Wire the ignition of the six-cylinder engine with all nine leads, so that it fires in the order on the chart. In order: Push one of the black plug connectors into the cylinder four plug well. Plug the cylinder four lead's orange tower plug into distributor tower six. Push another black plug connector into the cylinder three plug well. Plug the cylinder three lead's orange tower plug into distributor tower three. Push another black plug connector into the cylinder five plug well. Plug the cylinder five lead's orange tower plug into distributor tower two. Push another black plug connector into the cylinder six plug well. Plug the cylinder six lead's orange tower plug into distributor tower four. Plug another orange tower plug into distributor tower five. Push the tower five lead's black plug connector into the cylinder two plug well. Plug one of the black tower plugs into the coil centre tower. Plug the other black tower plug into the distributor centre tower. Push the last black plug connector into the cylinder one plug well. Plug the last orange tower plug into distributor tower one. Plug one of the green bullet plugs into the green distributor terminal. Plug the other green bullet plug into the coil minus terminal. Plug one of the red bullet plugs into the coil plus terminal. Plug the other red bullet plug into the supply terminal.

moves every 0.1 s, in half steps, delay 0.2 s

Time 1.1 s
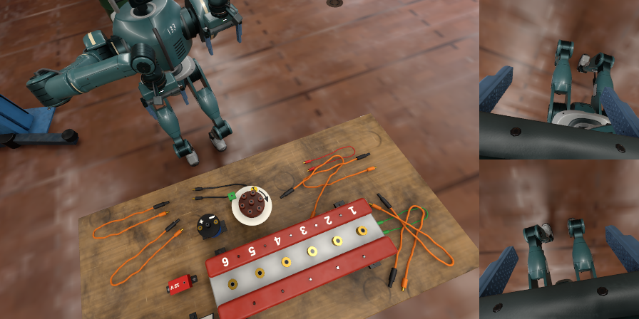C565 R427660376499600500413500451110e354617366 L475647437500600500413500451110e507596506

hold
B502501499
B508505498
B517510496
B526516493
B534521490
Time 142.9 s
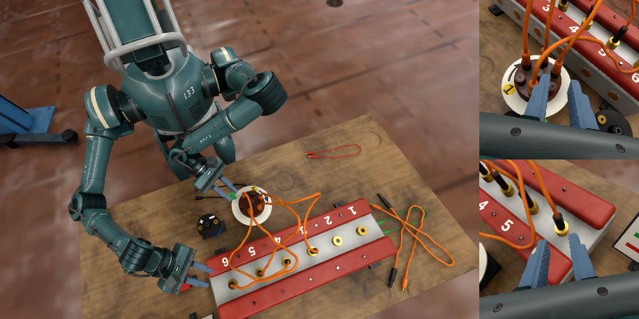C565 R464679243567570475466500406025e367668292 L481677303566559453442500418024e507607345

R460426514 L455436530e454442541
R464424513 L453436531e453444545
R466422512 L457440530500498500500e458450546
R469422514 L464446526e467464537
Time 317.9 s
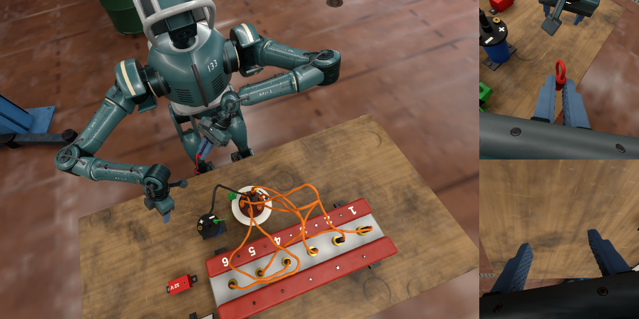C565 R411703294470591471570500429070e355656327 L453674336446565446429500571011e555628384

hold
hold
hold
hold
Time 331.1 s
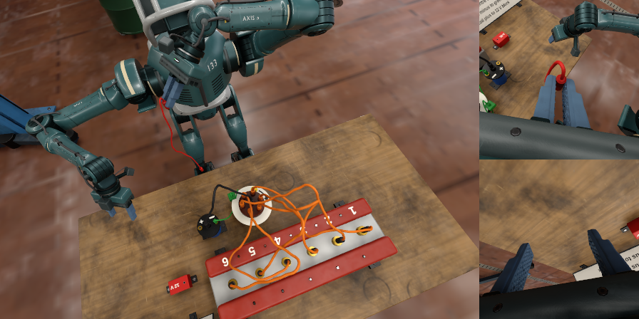C565 R383693290494591458599500486070e326649354 L443614347446565446430500571011e543596398

R452484494498470501500 L494494487
R454482493501470502500 L492502481
R457484494501472502500 L490506474
R461486495500474500500 L488506466
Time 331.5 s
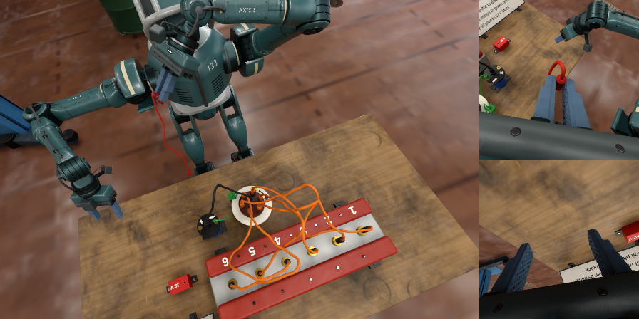C565 R373689288504591458600500508070e321647365 L441610345446565446430500571011e540594397

R470490497500480500500 L485508458
R483494499500488500500 L484508453
R493498498 L482510447
L480510441e469504472
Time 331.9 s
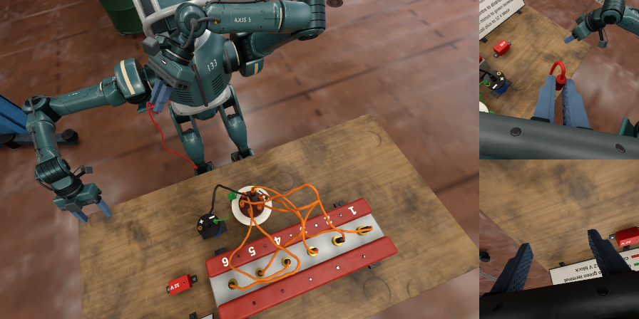C565 R365687288511591460597500524070e318646371 L438611338446565446430500571011e536595393

R500500500 L477510436
L473510433
L473512431
R500500500 L475512430498498501500
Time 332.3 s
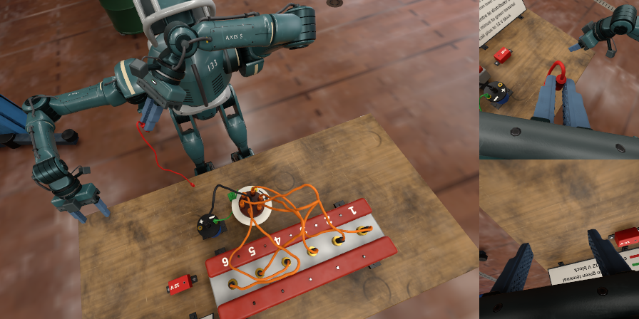C565 R365686287511591460597499525070e318646372 L433613325446565446430500571011e530596386

L476510434
L477510438
L479510446
L481508451
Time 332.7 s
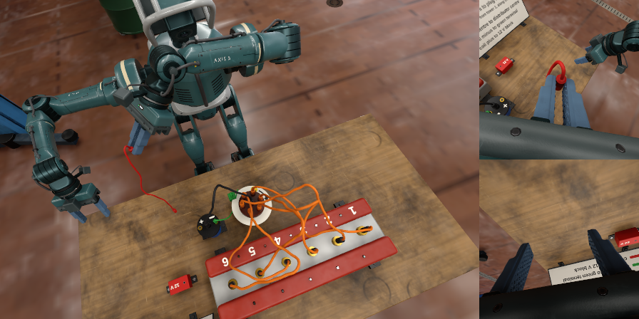C565 R365686287511591460597500525070e318646372 L428616310446565446429500571011e520600378

L485506458e464510486
L488504466e470506490
L490502474
L492502480
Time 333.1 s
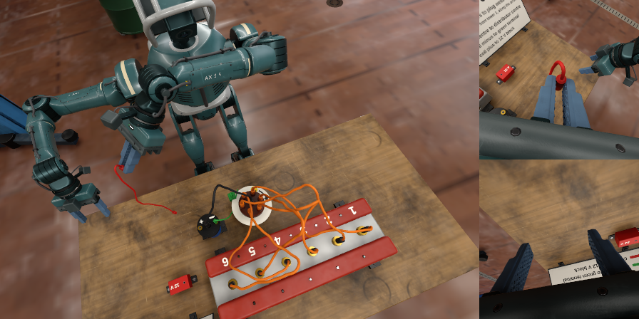C565 R365686287511591460597500525070e318646372 L424618300446565446429500571011e512604373

L495506485
L495510491
L498524494
L499538498
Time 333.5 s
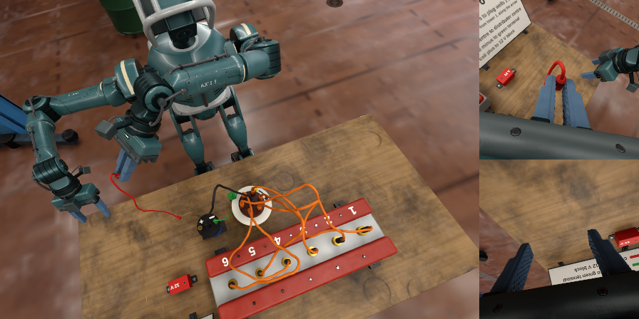C565 R365686287511591460597499525070e318646372 L422619296446564446429500571011e508605371

L502548499
L505552503
L511550509e527508500
L519546515e535504506
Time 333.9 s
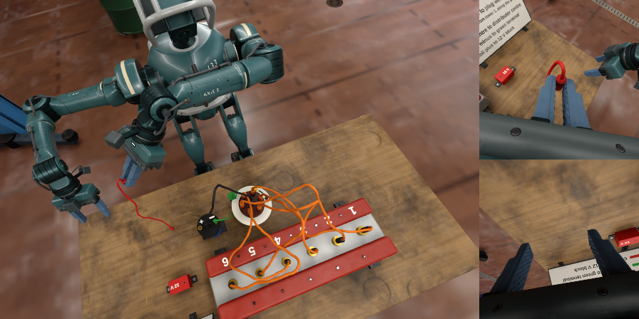C565 R365686287511591460597499525070e318646372 L422627296446564446429500571011e510608370

L525540522e540502507
L530538522e542504508
L530538522e541504511
L529538520e536506510
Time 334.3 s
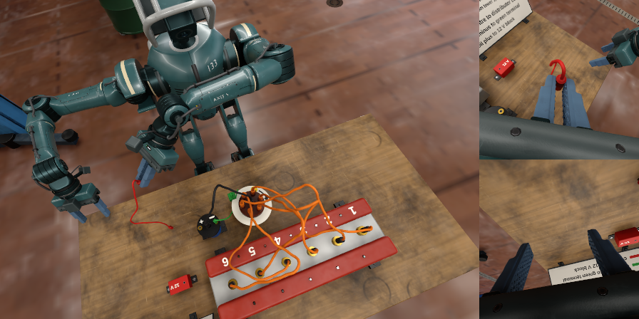C565 R365686287511591460597499525070e318646372 L427637299446564445429500570011e517610370

L524530516e528504508
L516520512
hold
L501504502
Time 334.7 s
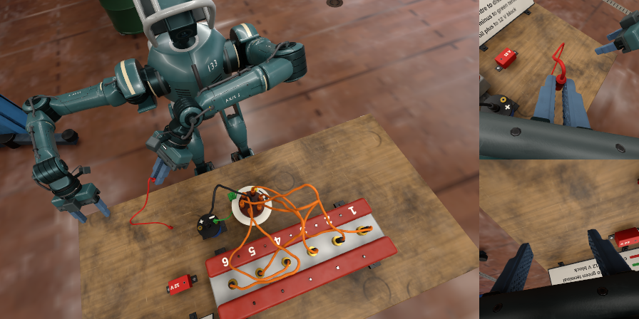C565 R365686287511591460597499525070e318646372 L432644303446564445429500571011e525610372

hold
L500500500
hold
hold
